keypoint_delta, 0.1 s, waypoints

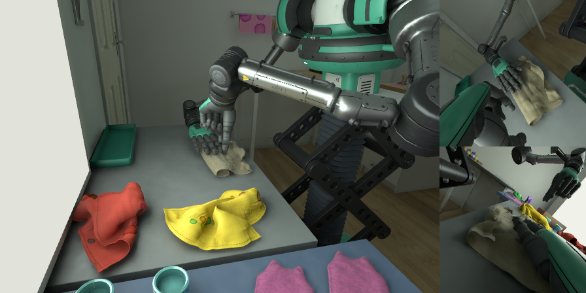R -22 402 836, 22 89 -40, 28 -45 -85, 30, tips 55 104 74, 27 144 97, 4 153 102, -17 145 97, -40 123 85. L 14 252 625, 1 100 1, 20 1 -98, 25, tips 15 -19 124, 15 -74 125, 6 -43 74, -10 -40 66, -21 -39 59. Base. Camera 1089, 1 39 92, 100 -2 0

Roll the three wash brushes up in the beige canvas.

R508500503483503497486498489t501500501i500500500m500500500r500500500l500500500 L501500500500501496498501505t500500500i500500500m500500500r500500500l499500499 B500500500
